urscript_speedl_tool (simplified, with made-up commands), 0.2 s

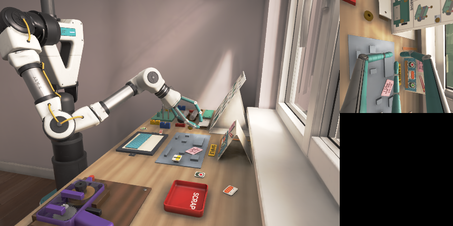R 117 315 963, 69 70 20, 61 -41 -68, 26, tips 0 -20 199, 16 10 199, -17 10 199. Base. Camera 395, 0 27 96, 100 1 0

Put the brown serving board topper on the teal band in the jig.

speedl(in_tool([0.082, 0.074, 0.190, -0.55, -0.39, 0.84]), a=5)
rq_move(216)
set_thumb([0.000, 0.000, 0.000])
set_index([0.000, 0.000, 0.000])
set_middle([0.000, 0.000, 0.000])
set_base([0.000, 0.000, 0.00])
